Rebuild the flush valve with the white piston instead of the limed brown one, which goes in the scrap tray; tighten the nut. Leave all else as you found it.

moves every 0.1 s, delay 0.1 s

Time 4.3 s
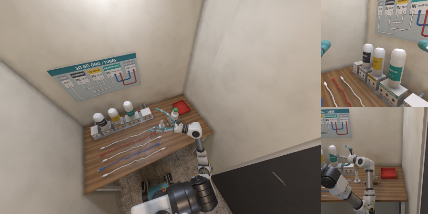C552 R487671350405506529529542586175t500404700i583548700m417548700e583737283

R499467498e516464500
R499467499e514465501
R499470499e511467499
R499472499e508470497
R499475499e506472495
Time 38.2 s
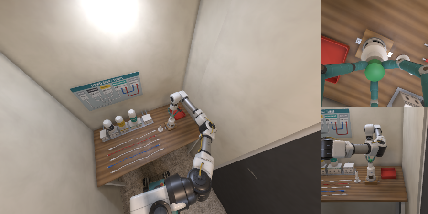C552 R530744410500600500408499461029t500480698i518511698m482510699e583680338

R499498498501431500500t500516496i479487492m523488492
R499498498500431499500t500515496i480487493m522488492
R499498498500431499500m522489492
R499498498500432500500i481488493m522489492
R500498498500432500500
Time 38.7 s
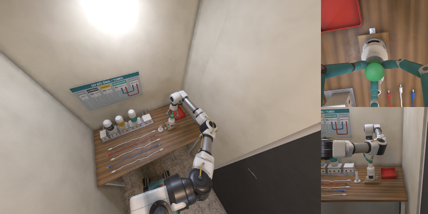C552 R530744410500600500497500400029t500479698i518511699m482510699e584677338

R500498498500432500500t500515496
R500498498501431500500
R500498498500431500500m522490492
R500498499500431500500
R500498499500432500500
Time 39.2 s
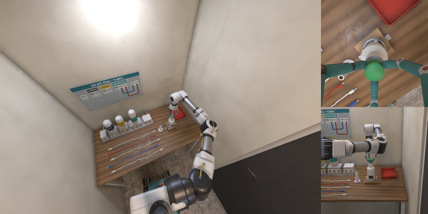C552 R531744410500600500584500446029t500479698i518511699m482510699e584675339

R499498499500432500500
R500498499500432500500
R500498499500431500500
R500497499500431500500
R500497499500432500500
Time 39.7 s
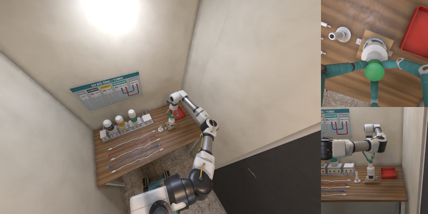C552 R531744410500600500594500535029t500479698i518511699m482510699e585673339

R500496499500432500500
R500495499500432500500
R499493499500431501500
R499492498500432501500
R499495498500446500500
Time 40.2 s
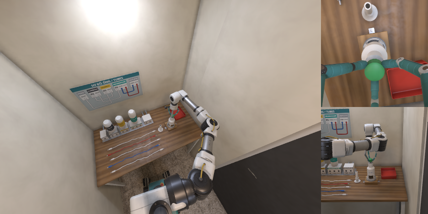C552 R531742410500600500508500600029t500479698i519510699m482511699e585671339

R499497498500468500500
hold
hold
hold
R499497498
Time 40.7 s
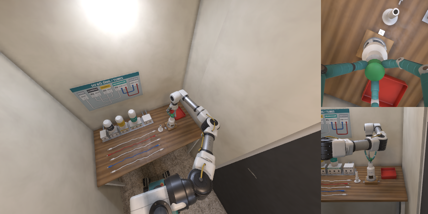C552 R531742410500600499470500595029t500479698i519510699m483511699e585671339

R499491497501502500500
R498485494501505500500t500514496i479490493m520489493
R495488485500511500500
R491498475500516500500
R487517464499519500500
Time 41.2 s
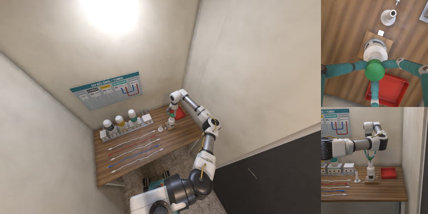C552 R529739406500600500480500598029t500479698i518511699m482511699e587670338

R486532458500521500500
R485544454499521500500
R485549455500521500500
R486552457499521500500
R486554459500520501500
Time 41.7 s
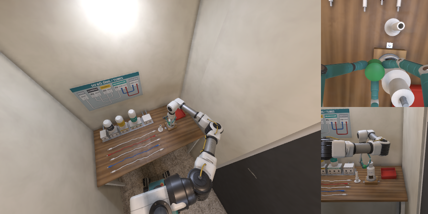C552 R523757388500600500512500599029t500479698i518511699m482511699e592678333

R488556463500520501500
R489558467500520501500
R491560473499520500500
R492561478499518500500
R494554485500515500500
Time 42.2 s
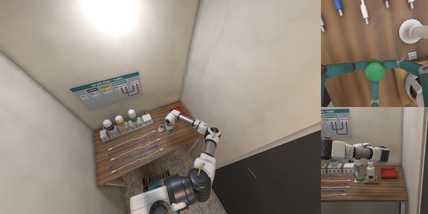C552 R518783375500600499541501591029t500479698i518511699m482511699e592690329

R497544491501511500500
R498530495
R499519497
R499509499500501500500
R500503499
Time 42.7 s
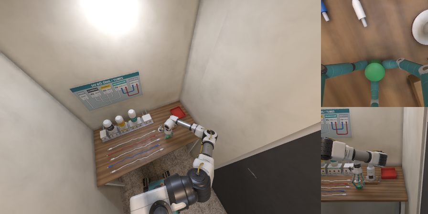C552 R518797373500600500550500587029t500479698i518511699m482511699e590696328

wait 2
Rt500511497i485492495m516492495
R499498499t500504499i495497498m506497498
R499497499t500499500i501500500m499500500
R499496499t500499500i501501500m499501500
R499491499t500498500i501501500m499501500
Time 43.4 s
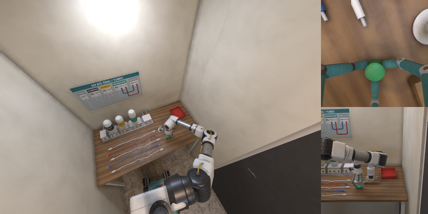C552 R518797373500600499550501587033t500478699i520512699m481512699e589696328

R500484500501502500500t500498500i502501500m498501500
R501472503502508500500t500494500i505503500m494503500
R503462507504517501500t500489500i509505500m490505500
R504457511505526501500
R505458513506532502500t500498501i502501500m498501500
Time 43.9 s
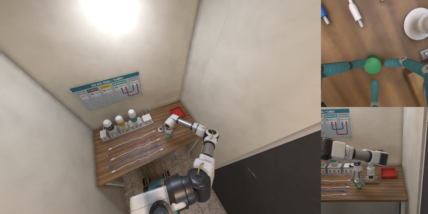C552 R518787375499600503560498580050t500469699i527516699m473516699e593692328

R505462515506535503500t500496501i504502500m497502500
R505465516507536504500t500491500i508504500m493504500
R506469515506537504500t500491500
R506471515506537505500
R505472516507537506500m498501500
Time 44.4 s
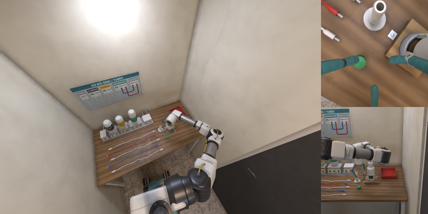C552 R521772382498599513593497537070t500459699i536521699m465521699e597687327

R505473516507536506500t500499500
R505474515507536507500
R506475516507536508500
R506476515507536509500
R506476516507536510500
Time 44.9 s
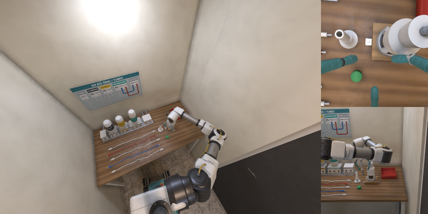C552 R524761391498597524598506483072t500457699i537521699m464521699e600685325

R505477515506535511500
R505477516506535512500
R505478515506535513500
R506479515506535513500
R506480515506534514500
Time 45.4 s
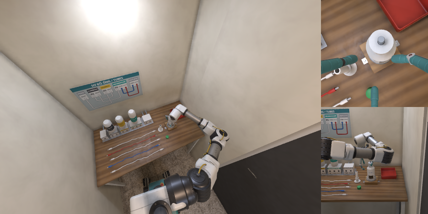C552 R527751399497594535573525437072t500457699i537521699m464521699e602684324

R506481516507534514500
R505483516507534515500
R505486516506533516500
R504495514505530515500
R504505511505525513500
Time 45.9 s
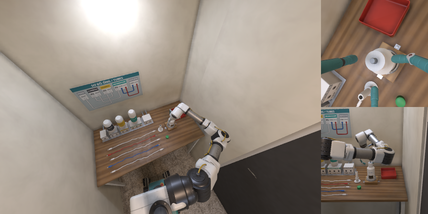C552 R530744407497589545526544414072t500457699i537521699m464521699e604685322

R502518507503516509500
R501527502
R500526500501502501500
R499521498
R499511498
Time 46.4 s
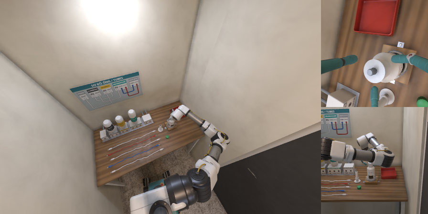C552 R530753410497587549505549413072t500457699i537521699m464521699e603689320

R499505498
hold
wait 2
R498499499
R498499500t500503500i498499500m502499500
Rt500508500i493496500m507496500
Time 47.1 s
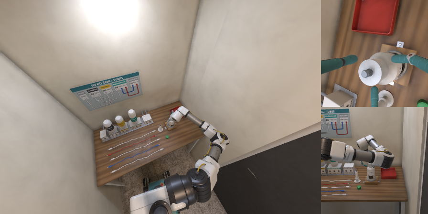C552 R530755410497587549506549413072t500457699i537521699m464521699e603690320

Rt500512500i490494500m510494500
Rt500512500i490494500m510494500
Rt500512500i490494500m510494500
Rt500503499i496498499m504497499
Rt500509497i488493497m512493496
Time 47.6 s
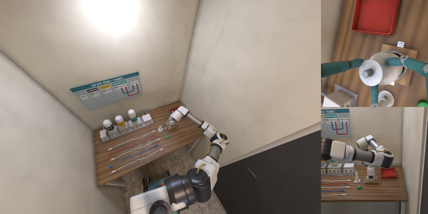C552 R530755410497587549506549413045t500472700i525515699m475515700e603690320

Rt500516495i479488493m522487493
R499498499t500520494i475485491m526485491
R499492499498500500500
R499483500496500500500
R499468500495500500500i475487492
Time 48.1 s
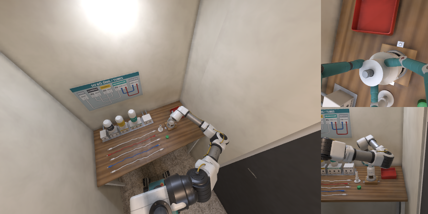C552 R530755410497588548506548412040t500474698i524513698m477513699e603690320

R499455500495500499500
R499443499
R499436499
R499433498
R499432498
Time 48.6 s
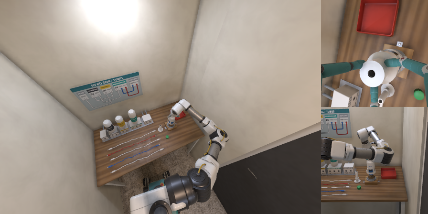C552 R530734410497591542506543410039t500476698i523514699m477513699e601682326

R501432498
R505435497500501500500t500516496i475486491m526487491
R515446494499503500500
R527461491499506500500
R540485487499508500500
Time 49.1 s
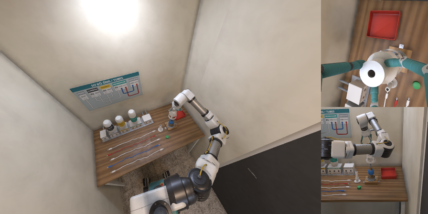C552 R534707409498591542504542409039t500476698i523514699m477514699e601673328

R548506485500510500500
R552525484500510500500
R550534485500510500500
R546541486500509500500
R540547487500509499500
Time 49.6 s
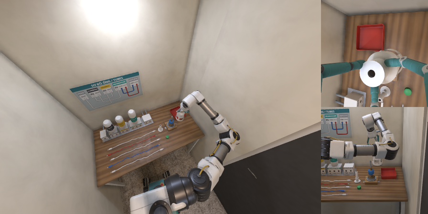C552 R555713404504591542491542410039t500476698i523514699m477514699e615672313

R534552489500507499500
R528556490500506500500
R523559492500505500500
R518561493500504500500
R512560495t500515497i474487491m527487491e504507491
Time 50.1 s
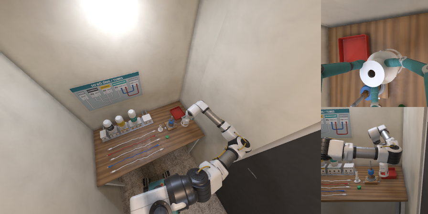C552 R569738400508591541482542411039t500476698i523514699m477514699e622673303

R507557496e501509495
R503545497501501500500e499509498
R501532498e499507499
R500516498
R499506498
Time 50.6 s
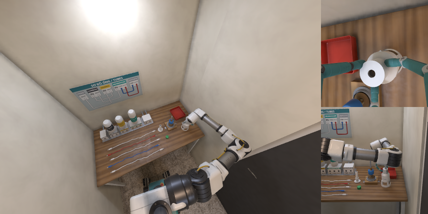C552 R572759399509591541480542412039t500476698i523514699m477514699e622676302

hold
hold
hold
R500503499498500500500
R500508500497500501500i473488491m527488491
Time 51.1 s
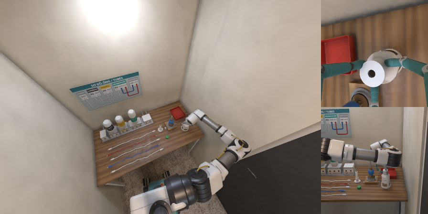C552 R572760399509591541480542411039t500476698i523514699m477514699e622676302

R500511500497500501500
R499511499
hold
R498502498
hold
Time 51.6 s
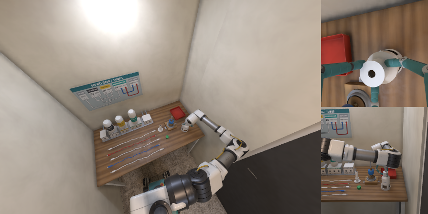C552 R572765399508592538480539410039t500476698i523514699m477514699e621678303

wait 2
Rt500511497i479490493m521491493
R500498499t500504499i493497498m507497498
R500497499t500499500i501500500m499500500
R500496499t500499500i501501500m499501500
R499491499t500498500i501501500m499501500
R497484499t500498500i501501500m499501500
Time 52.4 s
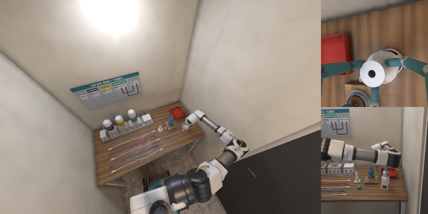C552 R572765399508592538480539410043t500475698i525515699m475515699e621678303

R492472500500503502500t500493500i505502500m495502500
R485463501501506504500t500495500i503501500m497501500
R472458505502513507500t500491500i507503500m493503500
R460459508503518511500t500488501i510505501m490506501
R449465510504523514500t500485501i512507501m488507501
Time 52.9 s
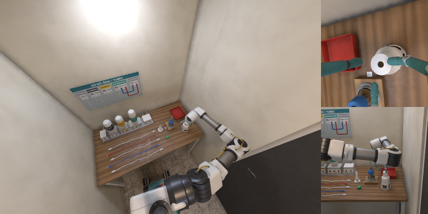C552 R567753400507592539472539412054t500467698i530517699m471517699e620676305

R444471511504525516500i508505500m492505500
R440478511504527517500
R440484511504527518500
R444494511503525517500
R452505509503522515500
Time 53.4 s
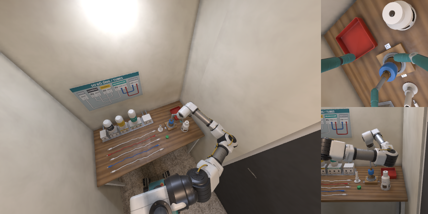C552 R541741406500590544430531436082t500453699i541524699m459524699e607686318

R467522506502515510500
R482538502501508506500
R494552500
R498558498e499517491
R500554499
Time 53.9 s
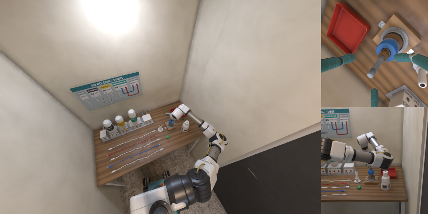C552 R530755409497589545417523450082t500453699i541524699m459524699e601695319

R499544498501500500500
R499532498
R499521498
R500511498
R499504499
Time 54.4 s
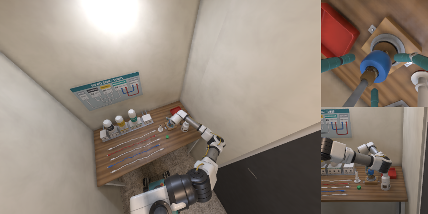C552 R530772409497589546417523450082t500453699i541524699m459524699e600699317

hold
hold
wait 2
R499499499t500503500i498498500m502498500
Rt500508500i493496500m507496500
Rt500512500i490494500m510494500
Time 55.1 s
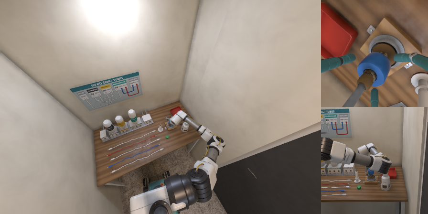C552 R530773409497589546417523450079t500454699i540523699m460523699e600700317

R500499499t500512500i490494500m510494500
Rt500510500i490494500m509495500
Rt500504499i495497499m506497499
R499499499t500508498i489494498m511494498
Rt500513496i483490495m518490495
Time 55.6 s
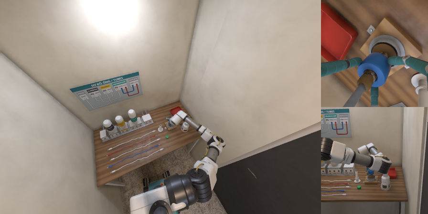C552 R530773409497589546417523450054t500467699i530517699m471517699e600700317

R499497499t500513497
R499491499499500500500
R499483499497500500500
R499468499497500500500m516490496
R499454500497500500500
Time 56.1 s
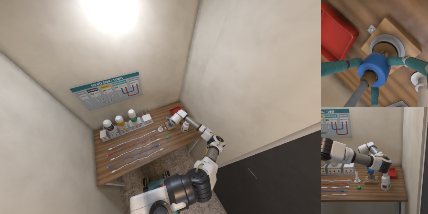C552 R530768409497590544417522449052t500468699i529516699m472517699e600698319

R499442499
R499435499
R497432498
R494433496500499499500
R486438493500497499500
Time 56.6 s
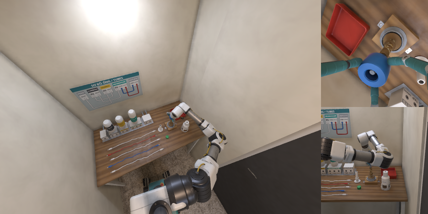C552 R530745409497590543417521449052t500468699i528516699m472517699e601691322

R476449488500495499500
R463472483499493500500
R454495479500491500500
R451519478500490500500
R452533478500490500500
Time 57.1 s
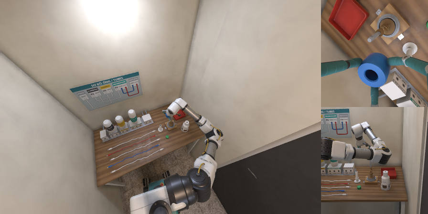C552 R514732403493590542423521440052t500468699i528516699m472517699e594689329

R459546481500491500500i484491496m516489495e486521500
R466553484500493500500e489523496
R477558488500495500500e493523492
R484557491500497501500e495523490
R492547495
